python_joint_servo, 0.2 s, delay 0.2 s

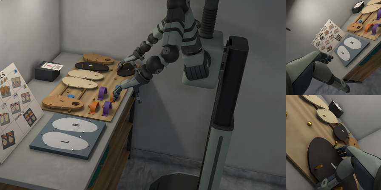R joints 111 59 11 86 -4 1 -60, 499 -452 14, 0 5 -100, 100 3 0, 81, tips 13 -16 99, 18 102 96, 3 100 98, -11 98 97. L joints 159 1 -75 134 -57 -13 -44, 327 414 298, -1 -1 -100, -100 -1 1, 81, tips 13 10 103, 18 -89 104, 3 -89 105, -11 -90 102. Torso joints 766. Base. Camera 91 1729 1051, 12 -87 -48, -98 -18 9
right.servo_j([1.943, 1.038, 0.193, 1.501, -0.077, 0.021, -1.045])
right.gripper.move(0.081)
right.move_thumb(0.013, -0.016, 0.099)
right.move_index(0.018, 0.102, 0.096)
right.move_middle(0.003, 0.100, 0.098)
right.move_ring(-0.011, 0.098, 0.097)
left.servo_j([2.772, 0.021, -1.308, 2.341, -0.991, -0.225, -0.767])
left.gripper.move(0.081)
left.move_thumb(0.013, 0.010, 0.103)
left.move_index(0.018, -0.089, 0.104)
left.move_middle(0.003, -0.089, 0.105)
left.move_ring(-0.011, -0.090, 0.102)
torso.move(0.766)
base.move(0.000, 0.000, 0.000)

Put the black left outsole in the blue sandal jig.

right.servo_j([1.999, 1.049, 0.170, 1.530, -0.052, 0.021, -1.052])
right.move_thumb(0.013, -0.007, 0.102)
right.move_index(0.018, 0.097, 0.098)
right.move_middle(0.003, 0.095, 0.100)
right.move_ring(-0.011, 0.096, 0.098)
left.servo_j([2.773, 0.022, -1.309, 2.341, -0.992, -0.225, -0.768])
